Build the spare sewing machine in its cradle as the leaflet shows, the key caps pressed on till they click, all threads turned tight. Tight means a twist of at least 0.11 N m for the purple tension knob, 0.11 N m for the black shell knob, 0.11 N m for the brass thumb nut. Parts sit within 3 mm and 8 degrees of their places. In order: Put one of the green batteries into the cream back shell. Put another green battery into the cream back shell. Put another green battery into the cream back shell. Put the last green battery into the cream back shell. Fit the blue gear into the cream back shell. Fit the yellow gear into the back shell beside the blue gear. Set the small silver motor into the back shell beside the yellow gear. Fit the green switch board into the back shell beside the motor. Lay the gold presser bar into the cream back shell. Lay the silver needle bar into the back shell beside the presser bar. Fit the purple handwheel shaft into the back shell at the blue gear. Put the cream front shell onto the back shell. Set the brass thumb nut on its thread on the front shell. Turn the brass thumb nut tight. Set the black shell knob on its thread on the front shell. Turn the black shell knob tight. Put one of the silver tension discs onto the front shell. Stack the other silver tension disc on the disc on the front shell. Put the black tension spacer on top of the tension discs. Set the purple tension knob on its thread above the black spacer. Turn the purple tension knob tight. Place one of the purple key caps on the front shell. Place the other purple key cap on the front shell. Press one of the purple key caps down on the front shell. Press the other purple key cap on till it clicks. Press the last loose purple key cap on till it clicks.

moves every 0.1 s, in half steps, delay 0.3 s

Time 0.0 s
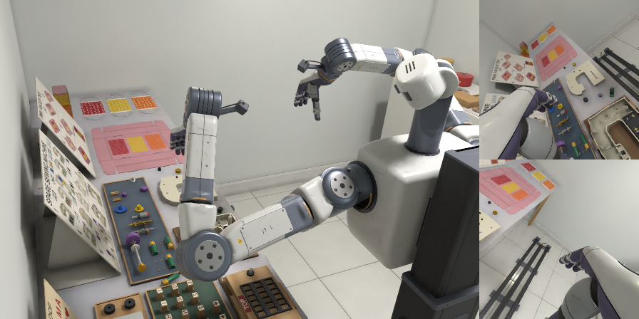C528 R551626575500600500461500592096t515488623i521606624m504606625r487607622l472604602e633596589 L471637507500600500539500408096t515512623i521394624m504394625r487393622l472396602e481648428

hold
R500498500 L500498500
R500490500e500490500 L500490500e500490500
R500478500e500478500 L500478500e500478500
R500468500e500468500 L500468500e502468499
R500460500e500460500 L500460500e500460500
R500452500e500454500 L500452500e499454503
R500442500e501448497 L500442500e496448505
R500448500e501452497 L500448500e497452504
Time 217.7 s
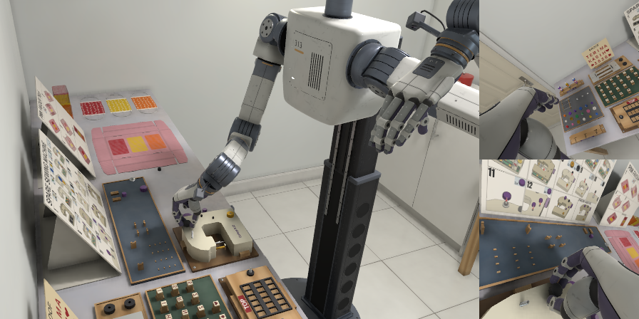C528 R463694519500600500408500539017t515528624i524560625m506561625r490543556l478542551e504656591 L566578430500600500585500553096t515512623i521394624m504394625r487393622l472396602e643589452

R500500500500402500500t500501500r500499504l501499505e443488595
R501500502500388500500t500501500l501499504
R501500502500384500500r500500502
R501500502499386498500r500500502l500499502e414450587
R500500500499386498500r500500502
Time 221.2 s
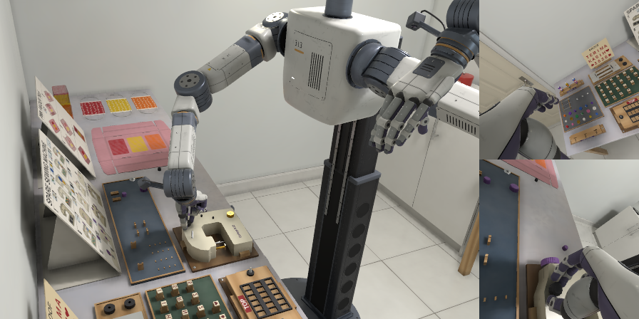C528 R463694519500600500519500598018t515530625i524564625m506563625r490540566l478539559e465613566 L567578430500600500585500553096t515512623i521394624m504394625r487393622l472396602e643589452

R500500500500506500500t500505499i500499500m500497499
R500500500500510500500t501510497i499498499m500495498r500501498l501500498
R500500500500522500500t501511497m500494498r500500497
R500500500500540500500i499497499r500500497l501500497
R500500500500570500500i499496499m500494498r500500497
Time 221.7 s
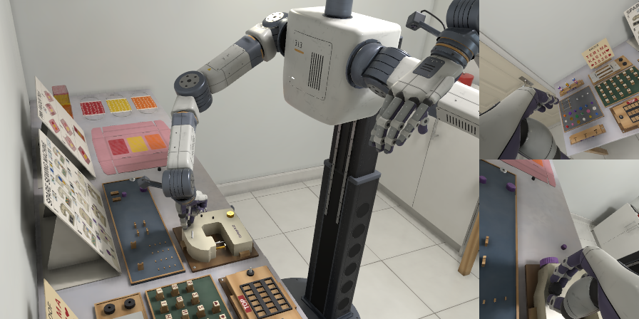C528 R464694519500600500523500597015t515532625i524562626m506562626r490540565l479539559e465613566 L567578430500600500585500553096t515512623i521394624m504394625r487393622l472396602e643589452

R500500500499596498500r500500497l501500498e487514531
R500500500499610498500i499495499r500500497l500500498
R500500500499614498500
R501500502500614500500t501511497r500501497l500500498e469522588
R501500502500614500500t501512497i500495498l500501498
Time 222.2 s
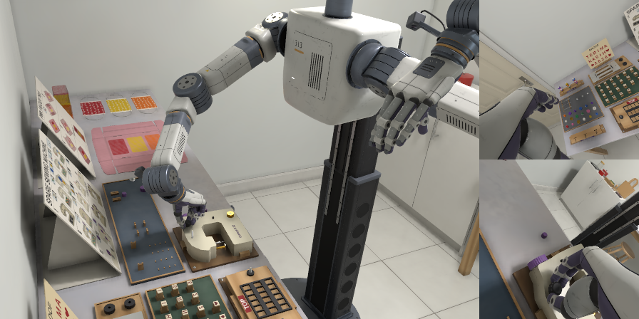C528 R463694519500600500576500564014t515532624i523562625m507561626r490540561l479539555e463616572 L567578430500600500585500553096t515512623i521394624m504394625r487393622l472396602e643589452

R500500500500614500500m499494497r500501498
R500500500499616498500t501514496i499495498m499493497r500501498l500501498e482520617
R500500500499616498500
R501500502499614498500r499501499l500501499
R500500500500606500500r499501499
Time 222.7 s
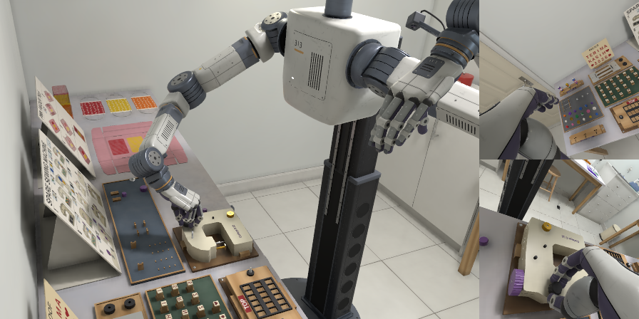C528 R463694519500600500596500472014t515532625i524561625m506561625r490541557l478540552e457622597 L566578430500600500585500553096t515512623i521394624m504394625r487393622l472396602e643589452

R500500500500598500500
R500500500498592501500
R500500500498588501500e517518550
R502500499499584498500
R502500499499588498500
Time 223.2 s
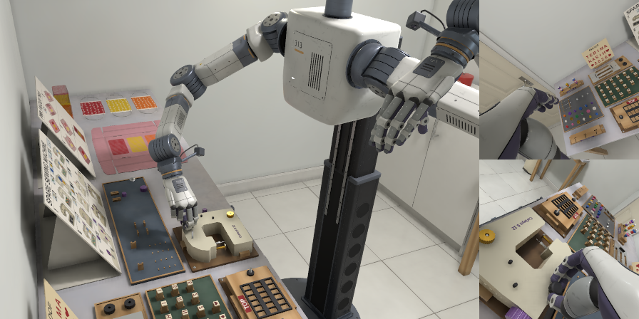C528 R463694519500600500538500408013t515533624i524562625m506561625r490542556l478541551e456623618 L567578430500600500585500553096t515512623i521394624m504394625r487393622l472396602e643589452

R501500497500594500500
R499500498500602500500
R499500498500610500500
R499500498501616502500
R497500499501618502500
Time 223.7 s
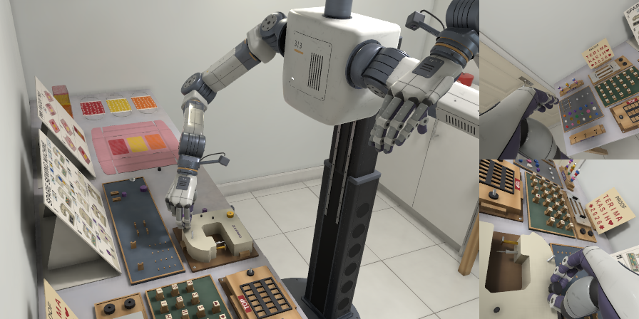C528 R464694519501600500463500407013t515533624i523562625m506561625r490542556l478541551e468637624 L566578430500600500585500553096t515512623i521394624m504394625r487393622l472396602e643589452

R497500499503618501500e581556413
R497500499503616501500
R497500499503618501500
R498500501502618499500e567516385
R500500500504596498500
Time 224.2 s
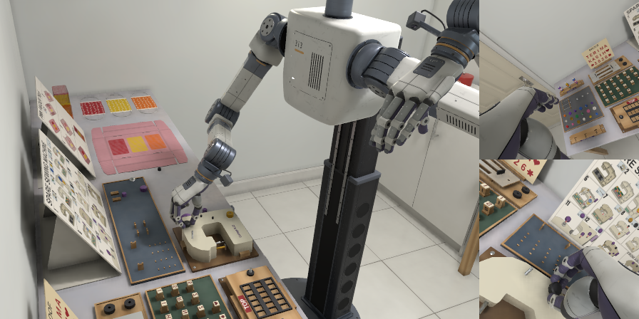C528 R464694519500600499402500480014t515532625i523561625m506560625r490542556l478541551e489653608 L567578430500600500585500553096t515512623i521394624m504394625r487393622l472396602e643588452

R500500500504554500500
hold
hold
hold
Rt500512497m500496499r500501500
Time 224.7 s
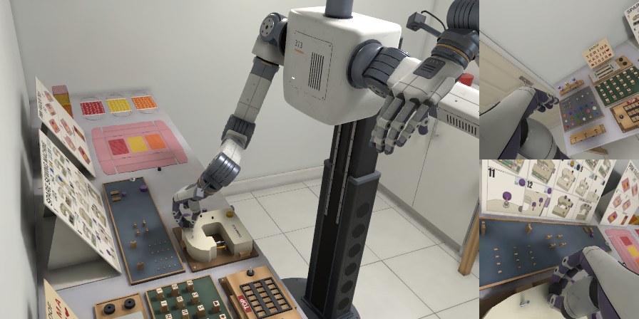C528 R464694519500600499409500542014t515532625i523561625m506560625r490542556l478541551e499655590 L567578430500600500585500553096t515512623i521394624m504394625r487393622l472396602e643588452

R498500501500498500500t500504499i500498500m500498500
R499500503500494500500t500499500i500501500m500501500r500499500
R501500502502486499500t500497500i500503500m500503500r500499500
R501500502502470499500t500496500i500505500m500505500
R500500500500450500500t500495499i500507500m500506500r500499502l500499503
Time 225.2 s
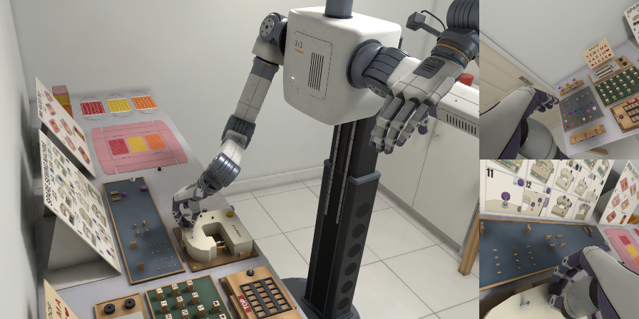C528 R463694519500600499409500541016t515530625i524561625m506561626r490543556l478541551e499655591 L567578430500600500585500553096t515512623i521394624m504394625r487393622l472396602e643588452

R500502500500424500500t500497499i500503500r500499506e455494575
R500500500500400500500l501497504
R501500502500388500500t500501500l501499505
R500500500499386498500r500500502e424458597
R500500500499386498500r500500502
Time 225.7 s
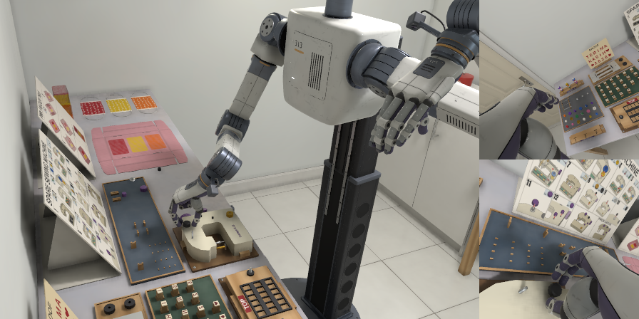C528 R463694519500600500400500491027t515525624i523567625m506567626r490541561l478540555e491654604 L567578430500600500585500553096t515512623i521394624m504394625r487393622l472396602e643589452

R500500500499386498500r500500502l500500502
R502498499497384499500r500500502e414422551
R502498499497388499500r500500502
R498498501499398498500
R496498500499410498500
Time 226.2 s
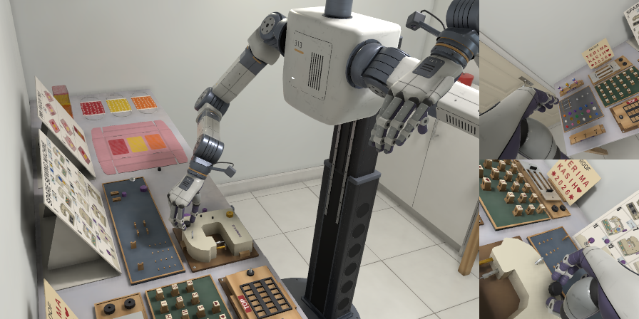C528 R464694519500600501453500412026t515526624i523567625m506567626r490541565l478539559e471640623 L567578430500600500585500553096t515512623i521394624m504394625r487393622l472396602e643589452

R496498500499414498500
R497500499499416498500e457446457
R498498496499416498500
R498498496499412498500
R501498497499404498500
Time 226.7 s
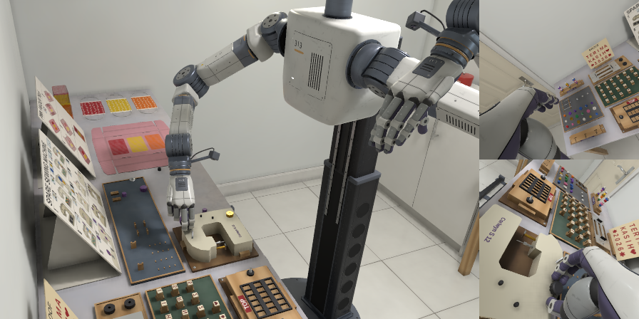C528 R464694519499600500530501405026t515526624i523567625m506567626r490541566l478539560e456623620 L566578430500600500585500553096t515512623i521394624m504394625r487393622l472396602e643589452

R501498497497394499500
R501498497498390501500
R499498498500386500500e509484387
R500500500501386502500
R500500500501384502500
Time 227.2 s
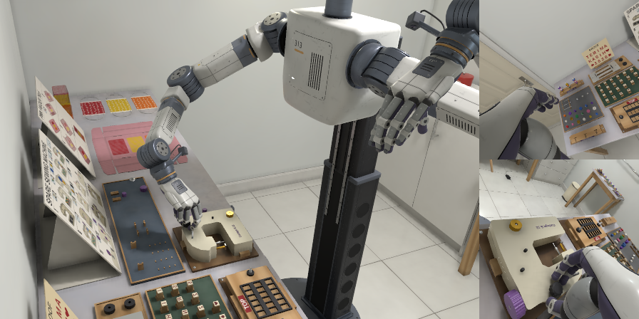C528 R463694519500600499591500459026t515526624i523567625m506567626r490541566l478539560e455621601 L566578430500600500585500553096t515512623i521394624m504394625r487393622l472396602e643589452

R500500500501386502500e527472391
R500500500501386502500
R498500501502384504500e529472416
R498500501502384504500
R497500499502384504500
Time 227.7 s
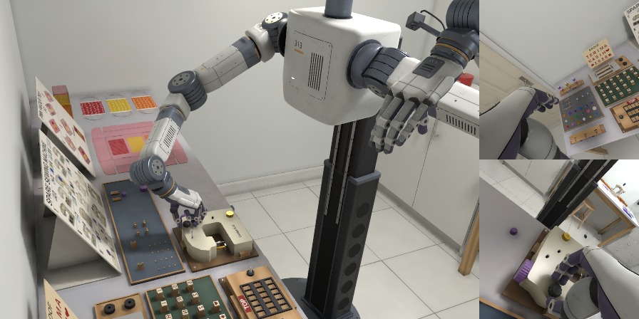C528 R464694519501600498585500553026t515526624i523567625m506567626r490541566l478539560e461615575 L566578430500600500585500553096t515512623i521394624m504394625r487393622l472396602e643588452

R500500500501406502500e508478471
R500500500501446502500
hold
hold
hold
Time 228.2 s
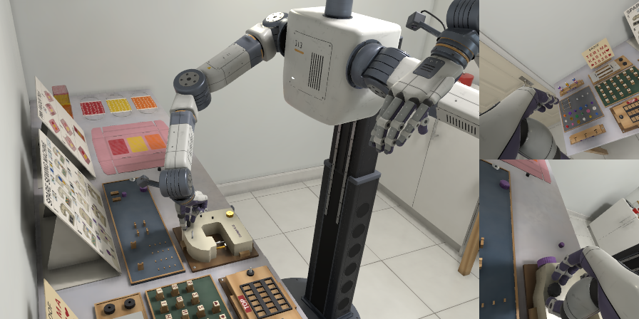C528 R464694519500600499520501598026t515526624i523567625m506567626r490541566l478539560e464610565 L567578430500600500585500553096t515512623i521394624m504394625r487393622l472396602e643589452

R499500498500502500500t500504500i500497500m501495500
R498502496t500505500i500496500
R499502498500504500500m500494500
Rt500504500i500496500m500494500
R498500501500504500500t500499500i500496500m500499499
Ri500496500m500500499
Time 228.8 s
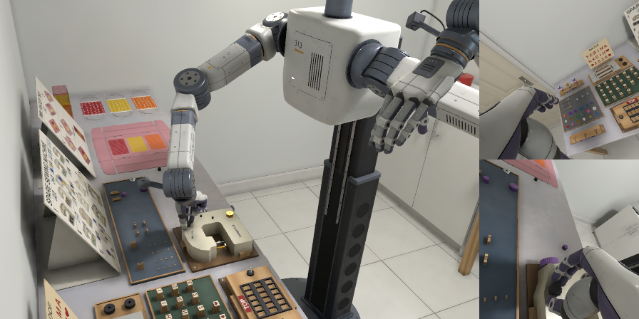C528 R463694518500600500519500598018t515530624i523564625m507563626r490541566l478539560e465610564 L567578430500600500585500553096t515512623i521394624m504394625r487393622l472396602e643589452

R499500498500506500500t500505499i500500499m500496499
R499500498500510500500t501511497i499499499m499493498r500500498l501500498
R500500500500522500500i499497499r500500497
R500500500500538500500t501508498l501501497
R500500500500568500500i500496499r500500497
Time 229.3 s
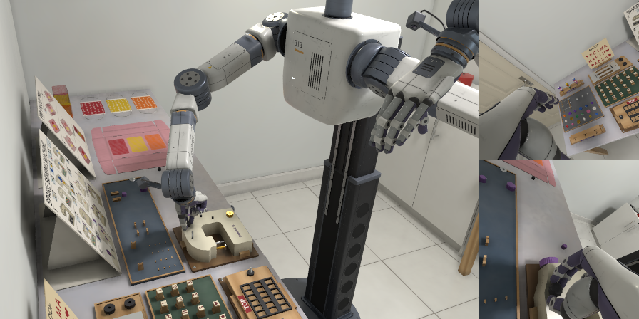C528 R463694519500600500523500597016t515531624i524562625m507562626r490541566l478539560e465611565 L567578430500600500585500553096t515512623i521394624m504394625r487393622l472396602e643589452

R500500500500596500500r500500497l501500498
R500500500499612498500l500500498e476518555
R500500500499616498500t500508498r500500497l500500498
R500500500499616498500
R500500500500614500500r500501497l500501498e465518603
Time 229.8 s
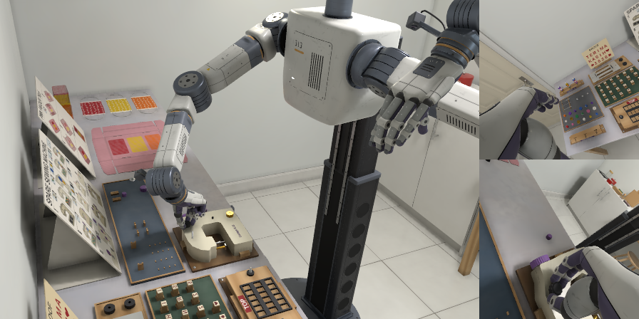C528 R463694519500600500570500572014t515532624i524561625m506561626r490541561l479540556e462615571 L567578430500600500585500553096t515512623i521394624m504394625r487393622l472396602e643589452

R500500500500614500500
R500500500500614500500t500509498i499496499m500494498r500501498l500501498
R498500501499616498500t500511497m500493497l500501498e485508616
R498500501499614498500t500509498r500501499
R500500500498604501500t500510497i499495498
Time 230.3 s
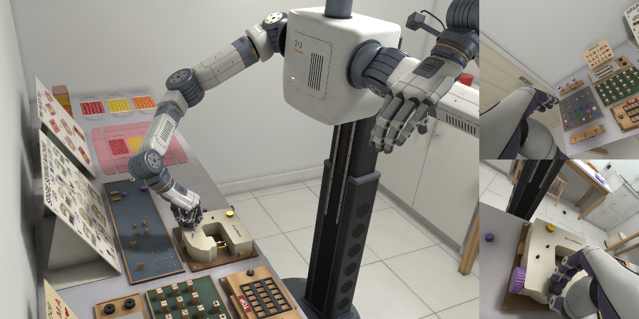C528 R463694519500600500598500480014t515532624i524561625m506561626r490541558l478541553e455619596 L567578430500600500585500553096t515512623i521394624m504394625r487393622l472396602e643589452

R500500500498592501500t500511497i499494498m500492497r499501499
R500500500500586500500e507510557
R500500500499582498500t499510497i499495499m500493497e523532549
R500500500499580498500t499507498i499497499m500494497
R500500500500584500500
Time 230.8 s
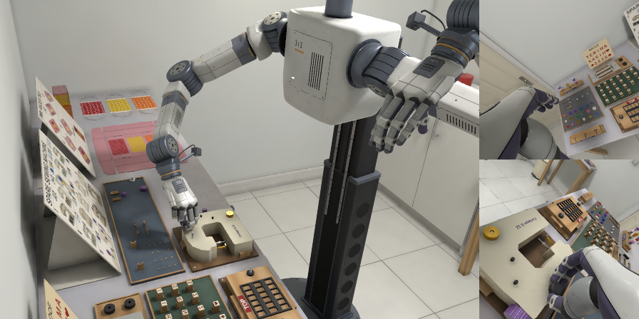C528 R463694519500600500546500411014t515532624i524561625m506561626r490542556l478542551e454620617 L567578430500600500585500553096t515512623i521394624m504394625r487393622l472396602e643589452

R499500498500590500500t500508498
R499500498500598500500t500510497i499496499m500493497
R499500498500608500500t501512497
R499500498501614502500t501512496m499492497
R499500498501616502500
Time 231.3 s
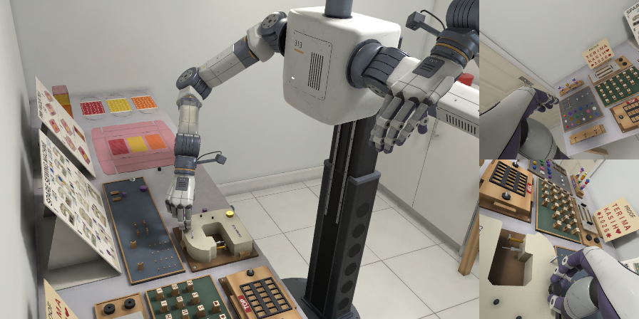C528 R464694519501600500475500403014t514531624i524561625m506561625r490543556l478542551e465634624 L566578430500600500585500553096t515512623i521394624m504394625r487393622l472396602e643589452

R497500499501616502500
R497500499503616501500e574548403
R499498498503616501500
R499498498503618501500
R500500500503606501500e556510395
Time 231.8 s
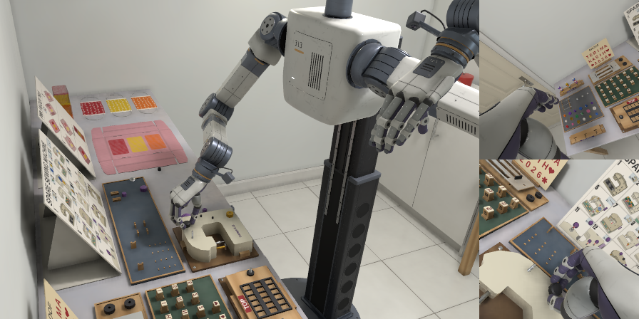C528 R463694519501600498406500466014t515531624i523561625m506559625r490543556l478542551e485651610 L567578430500600500585500553096t515512623i521394624m504394625r487393622l472396602e643588452

R502498499503568501500
hold
R500498500502506499500
hold
Rt500513497m500494497
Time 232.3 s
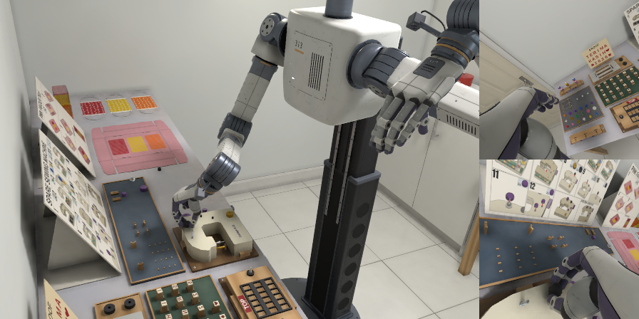C528 R463694519499600499410500543014t514531624i523560625m506560625r490543556l478542551e497654591 L567578430500600500585500553096t515512623i521394624m504394625r487393622l472396602e643589452

R499500498500498500500t500506499i500499500m500497499
Rt500499500i500501500m500501500
R500498500500494500500t500497500i500502500m500502500
R500500500500492500500t500496500i500504500m500504500
R500500500500478500500t500496500i500504500m500504500
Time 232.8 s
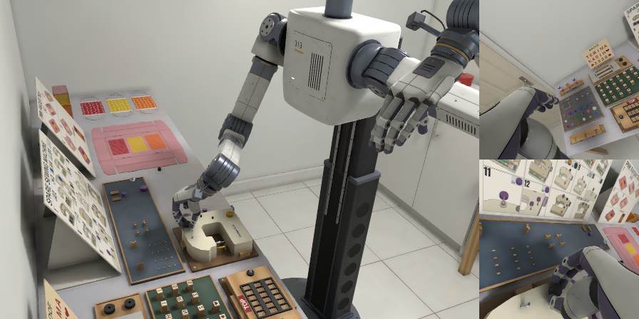C528 R463694519500600500410500543015t514530624i523561625m506560626r490543556l478542551e497654590 L567578430500600500585500553096t515512623i521394624m504394625r487393622l472396602e643589452

R500500500500460500500t500499500m500505500r500499501l500499501
R501500502500434500500t501500500i500502500r501497503
R501502502500408500500i500502500r500498506l501498505e446486586
R501502502500392500500r500499505l501499504
R498500501500386500500m501501500
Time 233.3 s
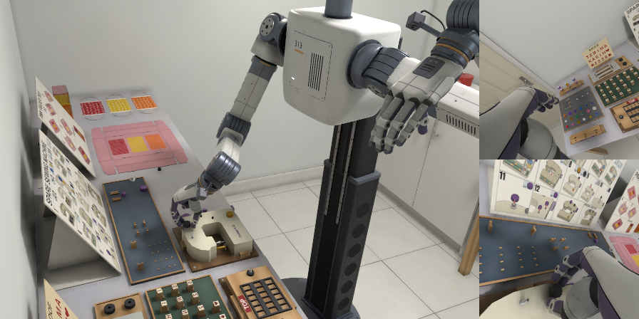C528 R463694518500600499403500524024t514526624i523565625m506566626r490542557l478541551e493654598 L567578430500600500585500553096t515512623i521394624m504394625r487393622l472396602e643589452

R500498500499386498500r500500502l501499503e422448589
R500500500499386498500r500500502
R500500500499386498500r500500502
R500500500497386499500r500500502l500500502e417414536
R498498501497394499500r500500502
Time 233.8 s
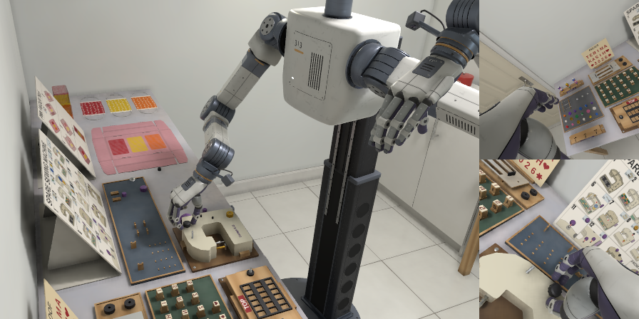C528 R463694519500600500423500437026t515526624i523567625m506568626r490540563l479539557e475644619 L566578430500600500585500553096t515512623i521394624m504394625r487393622l472396602e643589452

R496498500497406499500
R497498499499416498500
R497498499499420498500
R496498497500422500500
R496498497500420500500
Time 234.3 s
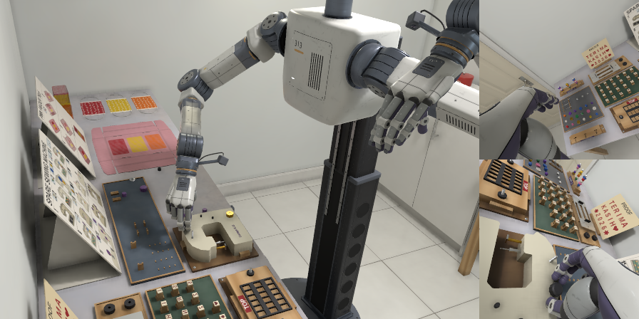C528 R464695519500600500502500400026t515526624i523567625m507568626r490540566l479539559e457624622 L566578430500600500585500553096t515512623i521394624m504394625r487393622l472396602e643589452

R499498498500410500500
R501498497499400498500
R501498497499392498500
R501500497499386498500
R502500499500386500500
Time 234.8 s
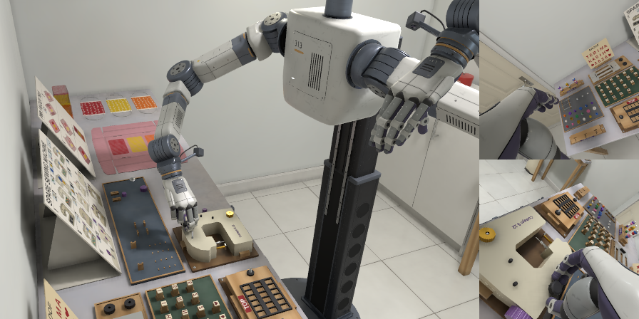C528 R463694519499600500567501426026t515526624i523567625m507568626r490540566l479539559e454620609 L566578430500600500585500553096t515512623i521394624m504394625r487393622l472396602e643589452

R502500499501386502500
R500500500501386502500e526476388
R500500500501384502500
R498498501501384502500
R498500501501386502500e531478428
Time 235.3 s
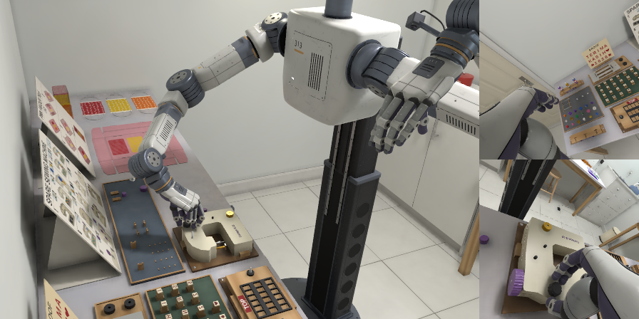C528 R464694518500600499599500513026t515526624i523567625m507568626r490540566l479539559e458618582 L566578430500600500585500553096t515512623i521394624m504394625r487393622l472396602e643589452

R498500501502386504500
R497500499500388504500
R500500500501420502500
R500500500501462502500
hold
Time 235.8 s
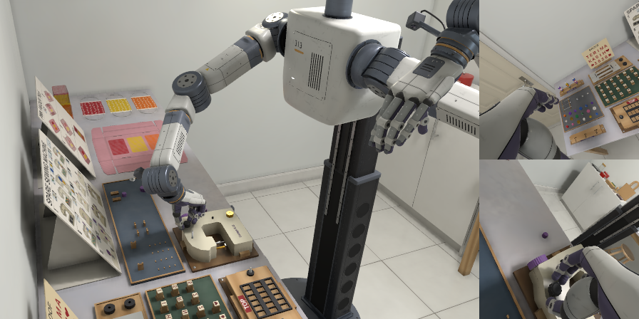C528 R463694519501600499544500590026t515526624i523567625m507568626r490540566l479539559e464612566 L566578430500600500585500553096t515512623i521394624m504394625r487393622l472396602e643589452

R500502500500500500500
hold
R500500500
Rt500505500i500496500m500494500
R500500500500502500500
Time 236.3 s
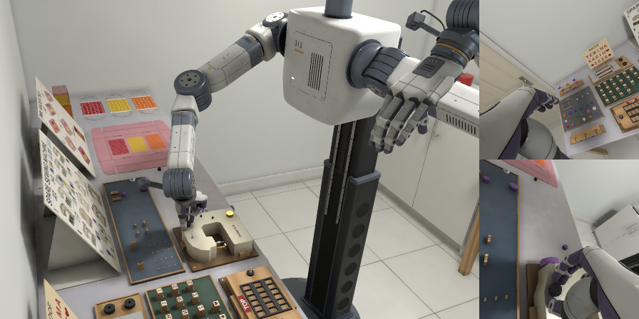C528 R463694519500600499519500598026t515526624i523567625m507568626r490540566l479539559e465612565 L566578430500600500585500553096t515512623i521394624m504394625r487393622l472396602e643589452

R500502500t500505500i500496500m500494500
R500502500500504500500t500505500i500496501m500494500
Rt500500499m500499500
R500500500500504500500t500503499i500500499m500498499
R500502500500504500500t501508497i500498498m499495497r500500499l500501499
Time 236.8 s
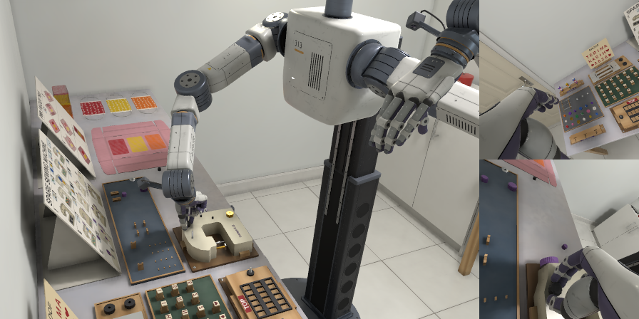C528 R463694519500600499521500598017t515531625i523563626m507562626r490540566l479539559e465612565 L567578430500600500585500553096t515512623i521394624m504394625r487393622l472396602e643589452

R499502498500506500500t501513497i499496498m499493497r500500497l501500497
R499500498500512500500l501500497
R500500500500526500500r500500497l501501497
R498500501500548500500t501510497i499495498r500500497l501500497e496502509
R500500500500578500500l500500498
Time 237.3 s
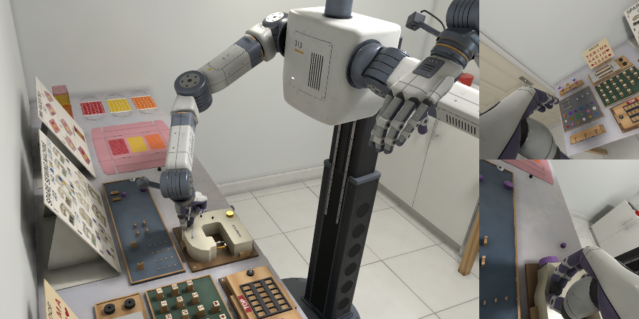C528 R463694518500600500526500597014t515532624i523562625m506561626r490540563l479539557e465612565 L567578430500600500585500553096t515512623i521394624m504394625r487393622l472396602e643589452

R500500500500602500500r500500497l500500498
R500500500499612498500t500508498i500497499m500495498l500500498
R498500501499614498500i500496499r500501497l500501498e467518580
R500500500500614500500
R500500500500614500500t500510497m500494498l500501499
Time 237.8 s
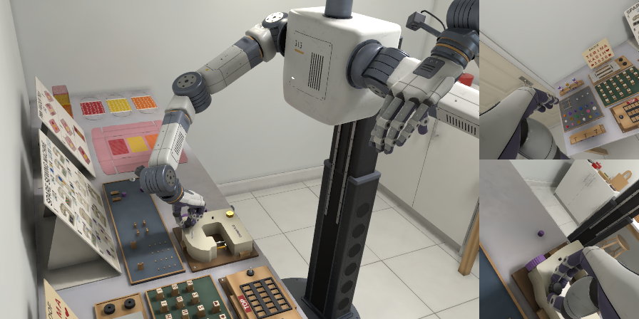C528 R463694518500600500581500558014t515532624i523562625m506561625r490540559l479540553e462616573 L566578430500600500585500553096t515512623i521394624m504394625r487393622l472396602e643589452

R500500500499614498500t500511497i499495499m500493497r500501499l500501499e475518614
R500500500499616498500t500512496
R500500500500616500500r500501499l500501499
R500500500500612500500t500510497m500494498r499501499e493502605
R500500500497600499500t500511497
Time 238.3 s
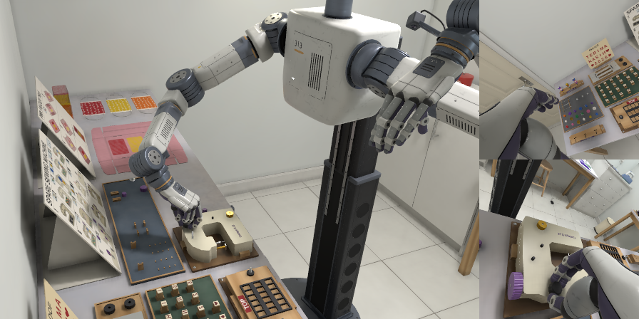C528 R463694518500600500593500464014t515532624i524562625m506561625r490541557l478541551e455620598 L566578430500600500585500553096t515512623i521394624m504394625r487393622l472396602e643589452

R500500500497590499500m500493497r500502499
R500500500499584498500t500509497m499494497e515520555
R500500500500584500500t500507498i499496499m499495498e531540547
R500500500500584500500t500508498
R499500498500588500500t501510498m500495498
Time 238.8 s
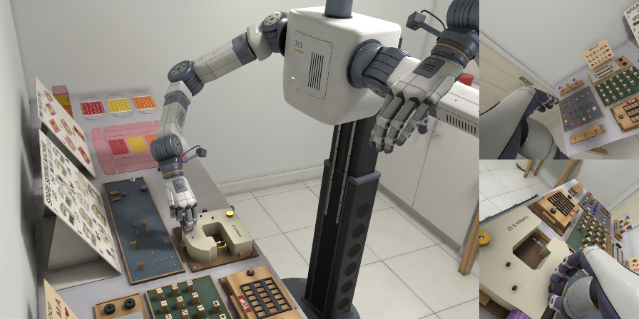C528 R463694519500600500535500406014t515532624i524562625m507561625r490543556l478542551e455621618 L567578430500600500585500553096t515512623i521394624m504394625r487393622l472396602e643589452

R499500498500594500500t501509498
R499500498500602500500
R499500498500612500500t501510497m500494498
R497500499501616502500t501512496i499495498
R497500499501616502500
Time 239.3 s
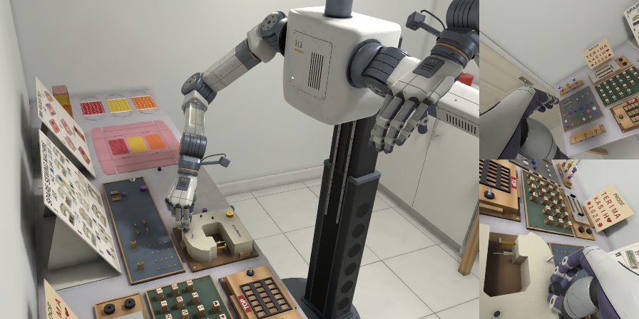C528 R464694519501600500459500409015t515532624i524562625m506561625r490543556l478542551e468637624 L566578430500600500585500553096t515512623i521394624m504394625r487393622l472396602e643588452

R497500499501616502500e576554411
R497500499503618501500t501513496
R497500499503616501500
R497500499503616501500e565514386
R499498498503592501500
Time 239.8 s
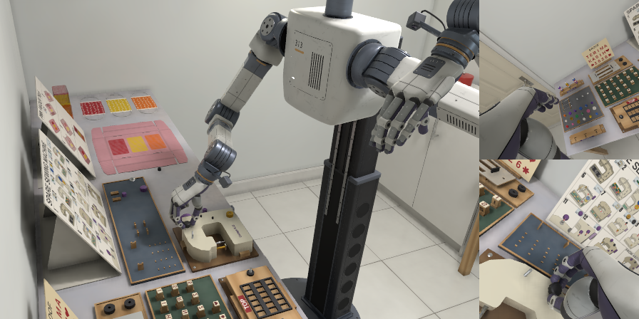C528 R463694519501600498401500484014t515531624i524561625m506560625r490543556l478542551e488653607 L567578430500600500585500553096t515512623i521394624m504394625r487393622l472396602e643589452

R500498500504550500500
R500500500502516499500
hold
hold
R497498499502498499500t501510497i499497499m500496498
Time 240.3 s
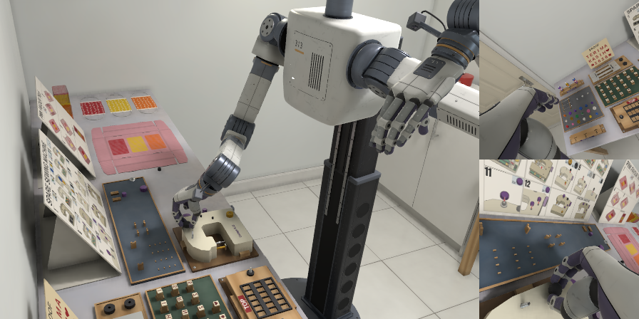C528 R464694518500600499410500544014t515531624i523561624m506560625r490543556l478542551e499655590 L567578430500600500585500553096t515512623i521394624m504394625r487393622l472396602e643589452

R499498498502496499500t500503499i500499499m500499499
R499500498500494500500t500499500i500501500m500501500
R500500500500488500500t500497500i500503500m500503500
R500500500500470500500t500496500i500505500m500504500
R500500500500450500500i500503500
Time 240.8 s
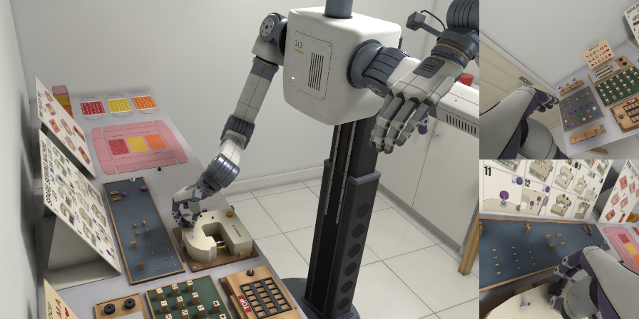C528 R463694518500600499410500543016t515530624i524561624m506561625r490543556l478542551e498654590 L567578430500600500585500553096t515512623i521394624m504394625r487393622l472396602e643589452

R500500500500422500500m500504500r500499502l500499501e453494576
R500500500500400500500i500501501r500496504l501497503
R499500503500388500500r500499505l501498505e427470603
R501500502500384500500i500502501r500499503
R501500502499384498500r499501504l500500502
